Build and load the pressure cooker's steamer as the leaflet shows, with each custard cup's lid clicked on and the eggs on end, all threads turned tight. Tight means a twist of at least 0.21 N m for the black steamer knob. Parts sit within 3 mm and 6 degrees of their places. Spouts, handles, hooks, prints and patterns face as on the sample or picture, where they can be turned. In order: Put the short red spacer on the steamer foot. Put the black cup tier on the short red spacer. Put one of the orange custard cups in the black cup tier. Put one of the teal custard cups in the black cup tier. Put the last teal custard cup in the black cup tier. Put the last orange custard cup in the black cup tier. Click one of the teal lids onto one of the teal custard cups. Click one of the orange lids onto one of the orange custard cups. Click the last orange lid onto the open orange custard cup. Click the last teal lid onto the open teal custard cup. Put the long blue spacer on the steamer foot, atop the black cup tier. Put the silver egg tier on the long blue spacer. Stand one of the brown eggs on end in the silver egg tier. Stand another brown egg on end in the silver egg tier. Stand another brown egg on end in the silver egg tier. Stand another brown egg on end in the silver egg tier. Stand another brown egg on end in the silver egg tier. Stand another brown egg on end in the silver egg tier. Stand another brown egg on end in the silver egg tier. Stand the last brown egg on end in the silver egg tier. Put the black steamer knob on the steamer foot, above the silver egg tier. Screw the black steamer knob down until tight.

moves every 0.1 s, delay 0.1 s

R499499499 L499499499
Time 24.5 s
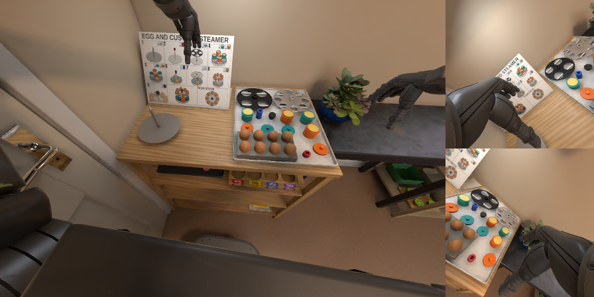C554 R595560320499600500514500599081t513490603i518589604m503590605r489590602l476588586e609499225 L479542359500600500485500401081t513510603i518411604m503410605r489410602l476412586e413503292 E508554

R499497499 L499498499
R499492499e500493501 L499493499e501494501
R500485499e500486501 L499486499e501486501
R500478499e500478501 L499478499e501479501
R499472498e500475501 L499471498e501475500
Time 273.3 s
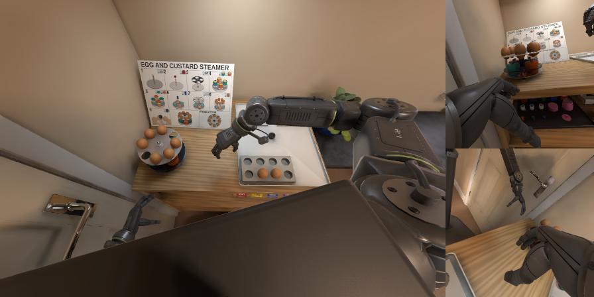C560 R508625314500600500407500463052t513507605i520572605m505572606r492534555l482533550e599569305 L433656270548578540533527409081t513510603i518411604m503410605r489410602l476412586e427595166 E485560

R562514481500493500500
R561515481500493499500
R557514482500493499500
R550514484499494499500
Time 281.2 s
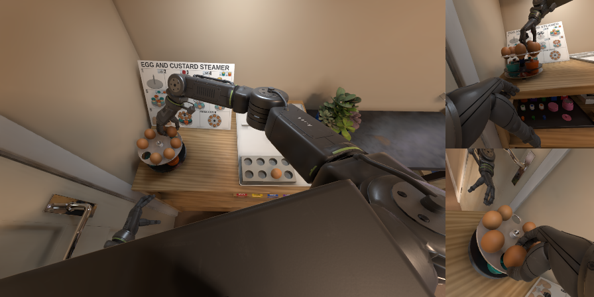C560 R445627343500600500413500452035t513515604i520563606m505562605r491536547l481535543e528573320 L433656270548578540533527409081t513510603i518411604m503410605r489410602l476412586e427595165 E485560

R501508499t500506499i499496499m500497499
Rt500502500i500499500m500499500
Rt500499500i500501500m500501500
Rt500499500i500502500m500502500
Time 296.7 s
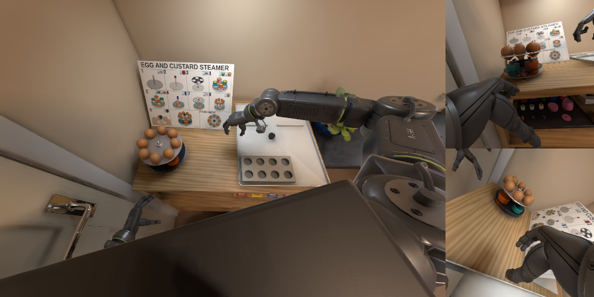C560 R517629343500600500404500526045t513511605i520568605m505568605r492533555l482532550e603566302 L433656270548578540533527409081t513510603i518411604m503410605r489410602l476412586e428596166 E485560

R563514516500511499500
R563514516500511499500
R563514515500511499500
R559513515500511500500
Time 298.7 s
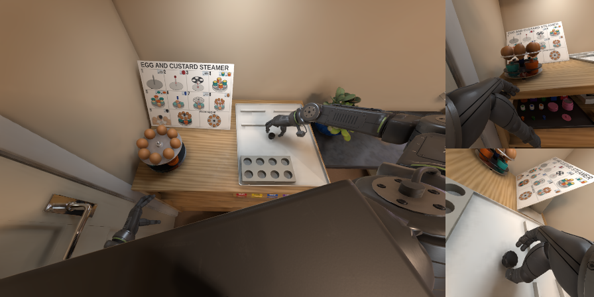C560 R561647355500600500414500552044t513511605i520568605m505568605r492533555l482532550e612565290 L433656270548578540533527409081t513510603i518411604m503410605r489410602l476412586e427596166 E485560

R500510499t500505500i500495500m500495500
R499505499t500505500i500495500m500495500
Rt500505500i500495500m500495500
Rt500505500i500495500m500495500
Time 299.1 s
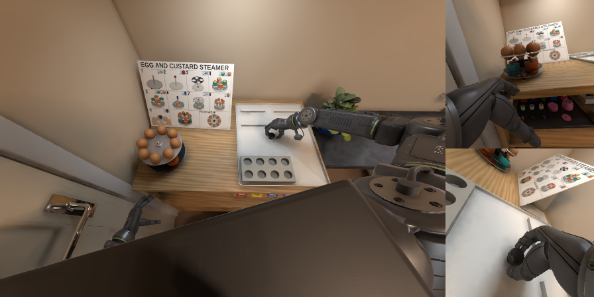C560 R561651355500600500414500552032t513517605i520561605m505562605r492533555l482532550e611567291 L433656270548578540533527409081t513510603i518411604m503410605r489410602l476412586e427596166 E485560

Rt500505500i500495500m500495500
R500499500t500500499i500497500m500499500
Rt500506498i500498499m500498499
Rt501513497i499496499m500495498r500500498l501501498
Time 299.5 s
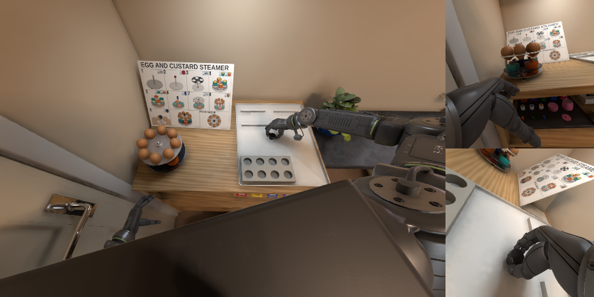C560 R561651355500600500414500552028t513518605i520558606m505558606r492533555l482532550e611567291 L433656270548578540533527409081t513510603i518411604m503410605r489410602l476412586e427596166 E485560

Rt501517496i499494498m500493497
Ri499493498r500500497l501500498
R499499499i499492498m500492497l500500498
R498499499m500493498r500500498
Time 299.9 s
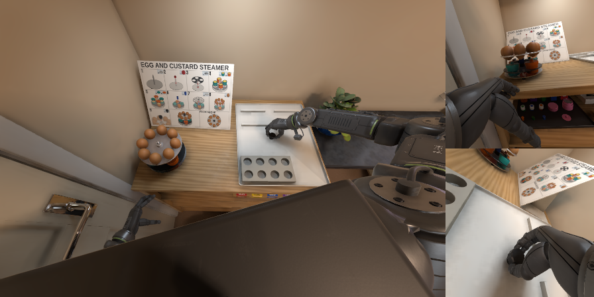C560 R561651355500600500414500552025t513520604i520558605m505558605r492534553l483533548e611567291 L433656270548578540533527409081t513510603i518411604m503410605r489410602l476412586e427596166 E485560

Rr500500498l500500498
hold
Rt502515496r500500498l501501498
hold
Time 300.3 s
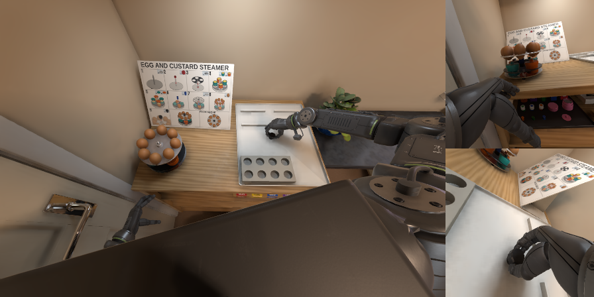C560 R560651355500600500414500552025t512520604i520558605m505558605r492533550l482533546e611567291 L433656270548578540533527409081t513510603i518411604m503410605r489410602l476412586e427596166 E485560

Rr500500498l500500498
R497494499500499500500
R494486498500498500500
R482479496500495500500r500501499l500501499
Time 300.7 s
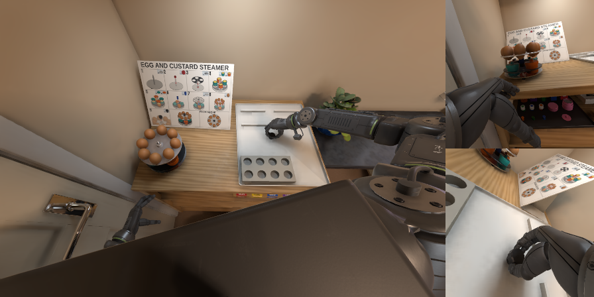C560 R559650355500600500414500551025t513520604i520558605m505558605r492533549l482533544e612566291 L433656270548578540533527409081t513510603i518411604m503410605r489410602l476412586e427596166 E485560

R465475492500490500500e497492508
R449475489500486500500
R440477488500484500500
R437479487500483500500r499501499l500501500
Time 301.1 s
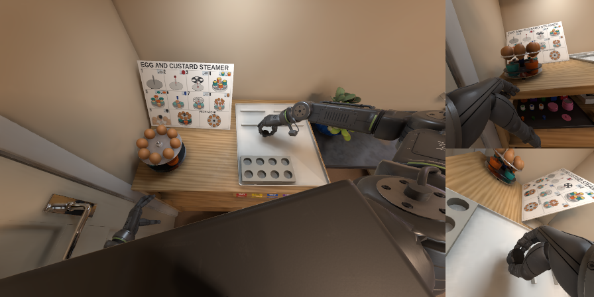C560 R545641352500600500408500538025t513520604i520558605m505558605r492534548l482534543e610564294 L433656270548578540533527409081t513510603i518411604m503410605r489410602l476412586e427596166 E485560

R435480487500482500500
R435480487500482500500
R435480487500482500500e470505529
R436480487500482500500e466504530
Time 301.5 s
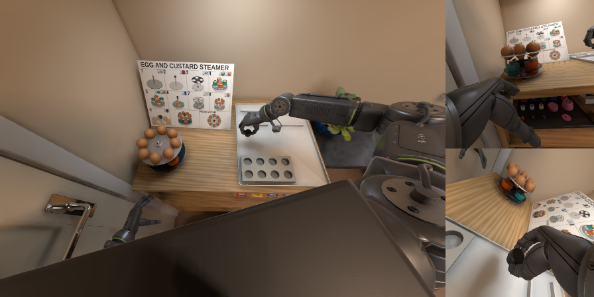C560 R522634348501600500402501517025t513520604i520558605m505558605r491535547l482535543e601567304 L433656270548578540533527409081t513510603i518411604m503410605r489410602l476412586e427596166 E485560

R435481486500482500500e463503530
R435481486500482501500e458503530
R435480486500482501500
R436480486500482500500
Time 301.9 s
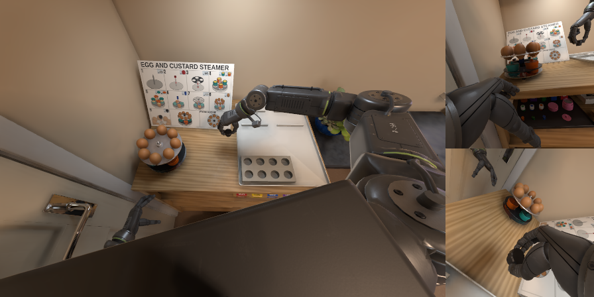C560 R499628343500600500400500495025t513520604i520558605m505558605r491535547l482535543e587568314 L433656270548578540533527409081t513510603i518411604m503410605r489410602l476412586e427596166 E485560

R436480486500483500500
R436480486500483500500
R436480487500483501500
R436480486500482501500e437496515
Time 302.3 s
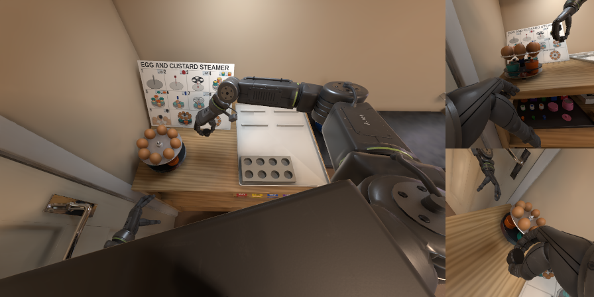C560 R477621339501600500403501474025t513520604i520558605m505558605r491535547l482535543e567568322 L433656270548578540533527409081t513510603i518411604m503410605r489410602l476412586e428596166 E485560

R436480486501482501500e434494511
R436480486501482501500e432492506
R436480486500482500500
R438483487500483500500
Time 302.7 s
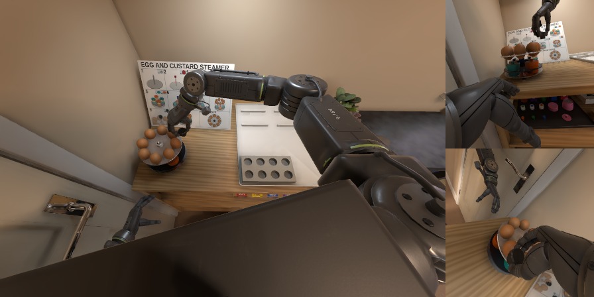C560 R454615334501600500411501453025t513520604i520558605m505558605r491535547l482535543e544566325 L433656270548578540533527409081t513510603i518411604m503410605r489410602l476412586e428596166 E485560

R442488487500484501500
R452497489501487501500e439495485
R465506491501490501500e453496485
R480511495e469496490
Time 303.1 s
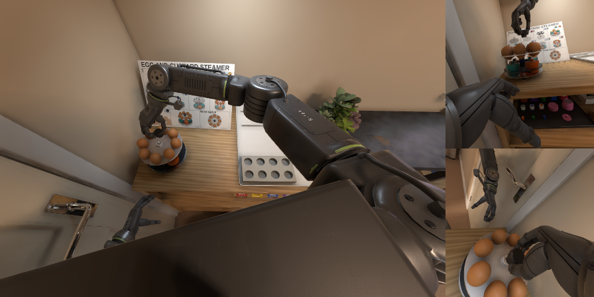C560 R435614330501600500422500438025t513520604i520558605m505558605r491535547l482535543e522564320 L433656270548578541533527409081t513510603i518411604m503410605r489410602l476412586e428596166 E485560

R491512498
R498508500501499501500
hold
hold
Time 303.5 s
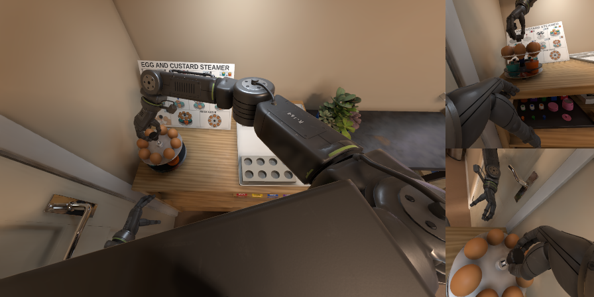C560 R433616330500600500422500437025t513520604i520558605m505558605r491535547l482535543e517564318 L433656270548578540533527409081t513510603i518411604m503410605r489410602l476412586e428596166 E485560

R501500499
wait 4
R503499499
hold
hold
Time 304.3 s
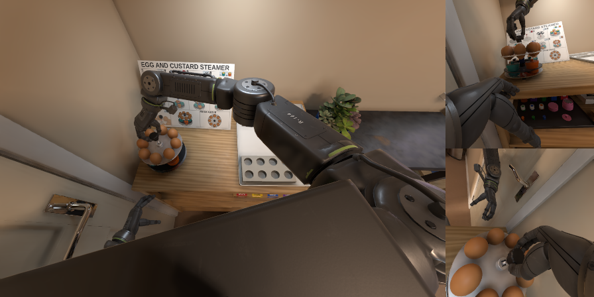C560 R434616330500600501422500437025t513520604i520558605m505558605r491535547l482535543e518565319 L433656270548578540533527409081t513510603i518411604m503410605r489410602l476412586e428596166 E485560

hold
hold
R502505499
R502510499
R502513499t502514497i499492498m500492497r500501500
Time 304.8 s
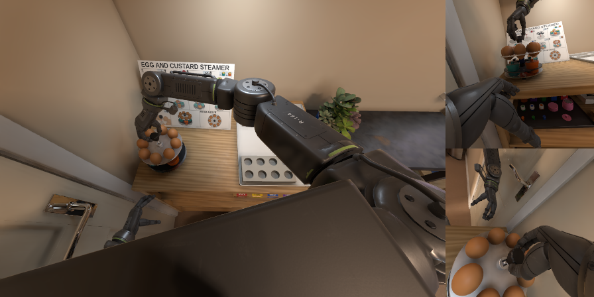C560 R434618330500600501422500437025t513520604i520558605m505558605r491535547l482535543e518566318 L433656270548578540533527409081t513510603i518411604m503410605r489410602l476412586e428596166 E485560

R501512499
R501510499
R501508499500502500500
R501504500500514500500
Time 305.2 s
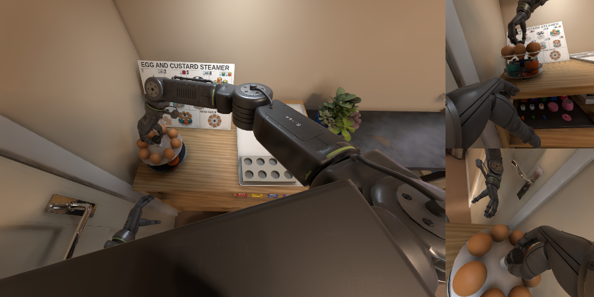C560 R434622330500600500422500437025t513520604i520558605m506558605r491536547l482535543e518568318 L433656270548578540533527409081t513510603i518411604m503410605r489410602l476412586e428596166 E485560

R502502500500529500500
R502500499501544500500e533487516
R503499499501553501500
R503499498500556502500e521477512
